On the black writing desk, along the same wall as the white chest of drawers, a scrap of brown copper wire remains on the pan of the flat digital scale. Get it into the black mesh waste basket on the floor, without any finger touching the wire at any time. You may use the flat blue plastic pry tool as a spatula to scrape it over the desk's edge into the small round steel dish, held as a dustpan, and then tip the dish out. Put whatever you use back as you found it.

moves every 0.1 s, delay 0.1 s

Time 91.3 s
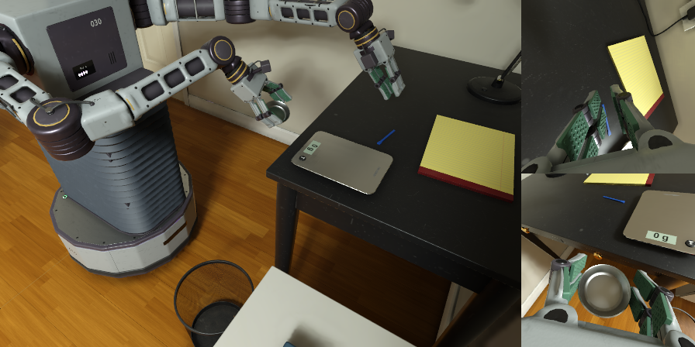C543 R520636459571571498468529410077e400610398 L599623467557578474562439450020e487590544

R539488514488491493500
R544497511488491493500
R545502508489492493500
R542505506490493493500
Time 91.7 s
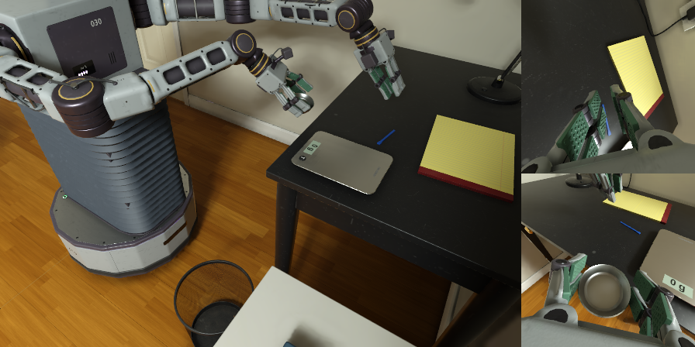C543 R538632464578563495484513402077e409604410 L599623467557578474562439451020e487590544

R538505505491493494500
R532507503493494495500
R521511501496497497500
R511514499498499498500
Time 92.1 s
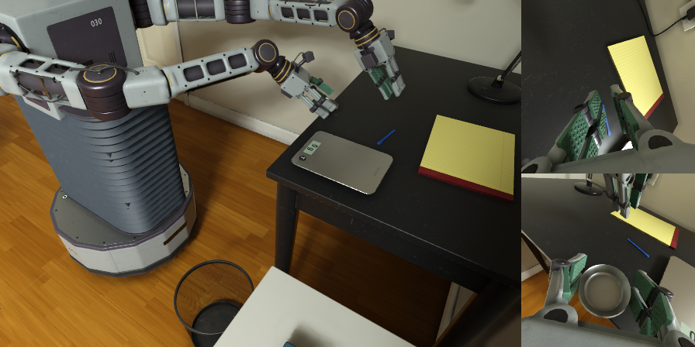C543 R555636467582557495494501400077e415603426 L599623467557578474562439451020e487590544

R505513497
R502511497500500499524
R500506498
hold
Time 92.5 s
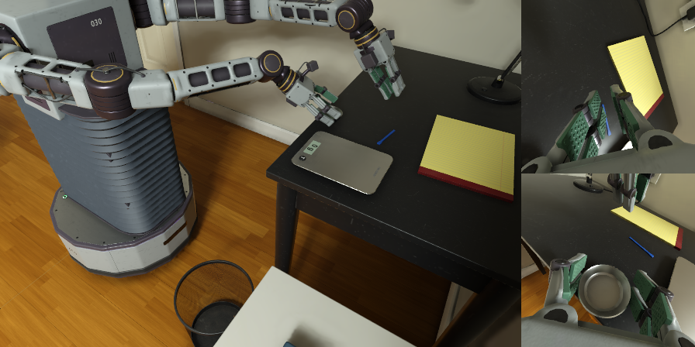C543 R558642466583555495494500400081e416606431 L599623467557578474562439450020e487590544

hold
hold
R498499499
hold
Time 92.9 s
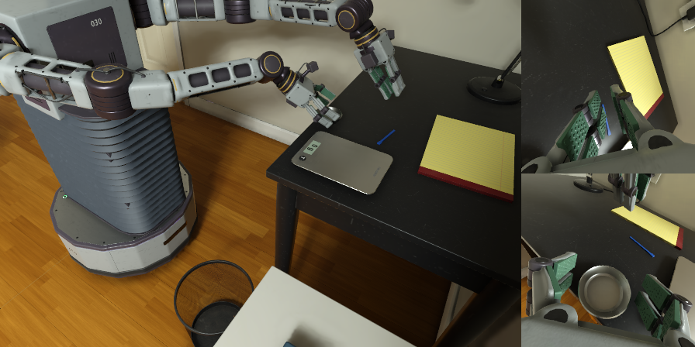C543 R558642466583555495494500400101e416606431 L599623467557578474562439450020e487590544

hold
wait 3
R497498500
hold
hold
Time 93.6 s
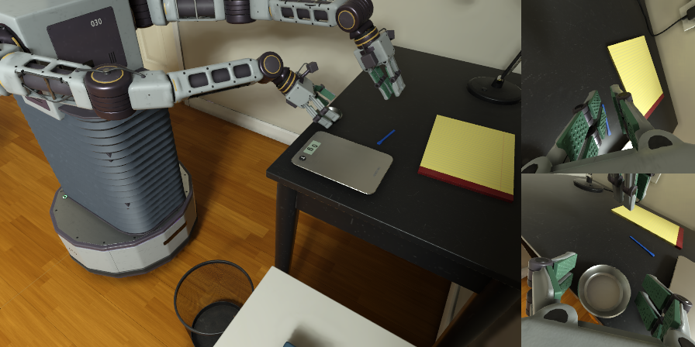C543 R558642466583555495494500400101e416606431 L599623467557578474562439450020e487590544

R495487499 L492499501503505499505e500499503
R490477500 L486499501505509498512e501499513
R480477500 L484498502506510497500
R471483502e491499473 L484499502506511497500
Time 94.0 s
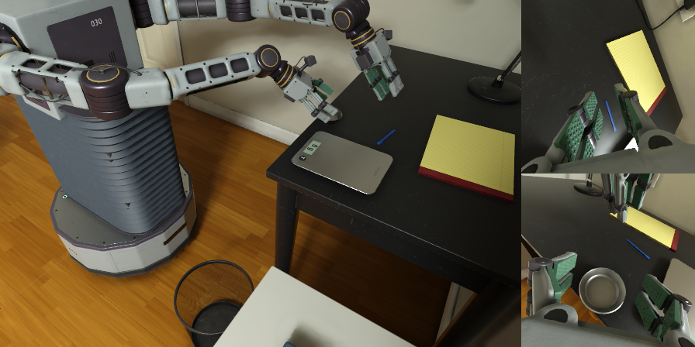C543 R555636466583555495494500400101e415604428 L595623467556578473556440442032e488590549

R466486500e490501471 L484501501507512498508
R462492501e487503470 L484501501507512498500
R458496502 L483500501507512497508
R454497503 L482500502508513497500
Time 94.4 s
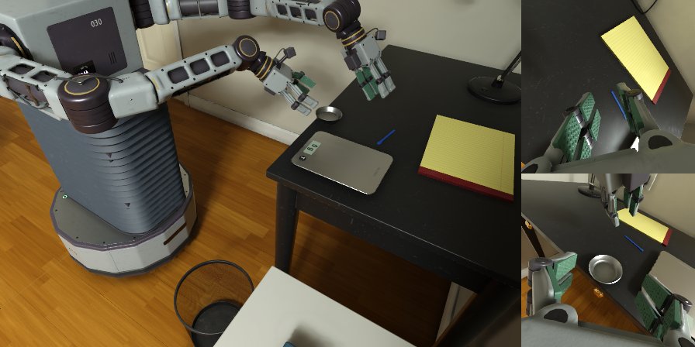C543 R539632466583555495494500400101e410603413 L589624468554579472542445428042e488590556

R450497503 L481501502509514497507
R449497502 L480501502509515497500
R449497502 L480500502508515498508
R452497502 L480500501508515498500
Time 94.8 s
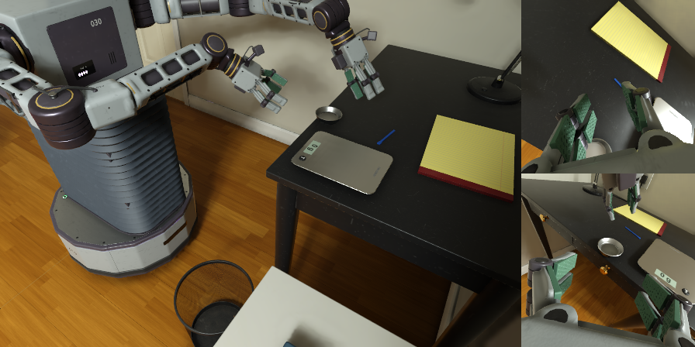C543 R518631468583555495494500400101e402604399 L580626469552580471522454414056e488590563

R456498502e485504483 L480501501509515497508
R466499502 L480502502509515497500
R477499501 L480501501509515497508e499498507
R489499501 L480501502509514497500e499496506
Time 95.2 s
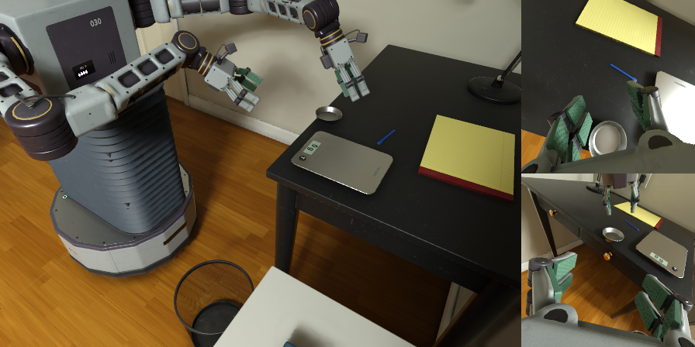C543 R501630469583555495494500400101e395604391 L572627469548582470499466406071e488591569

R496499500 L480500501509514497508
L480501502509515497500
L480500502508515497508
L480501501508515497500
